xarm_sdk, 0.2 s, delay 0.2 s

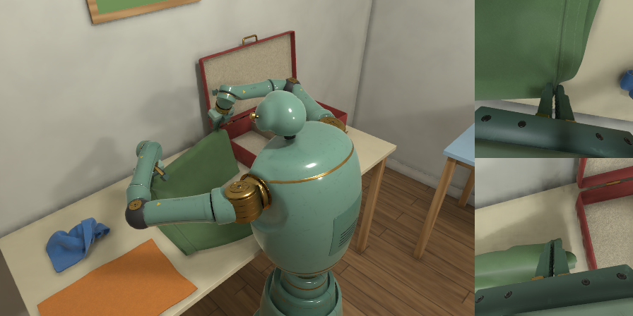R 589 -142 234, 46 -7 -89, -12 -99 1, 4. L 609 241 127, 34 -2 -94, 12 99 2, 6. Base. Camera -441 815 1037, 56 -59 -57, -74 -67 -4
right.set_servo_cartesian([589.2, -141.5, 234.0, 179.3, -27.7, -6.7])
right.set_gripper_position(32)
left.set_servo_cartesian([608.6, 241.0, 127.5, 178.9, 19.9, 172.9])
left.set_gripper_position(50)
base.move(0.0, 0.0, 0.0)

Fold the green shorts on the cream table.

right.set_servo_cartesian([555.3, -137.2, 263.1, 179.0, -28.1, -6.6])
right.set_gripper_position(0)
left.set_servo_cartesian([595.1, 242.2, 142.9, 179.1, 21.6, 172.9])
left.set_gripper_position(48)
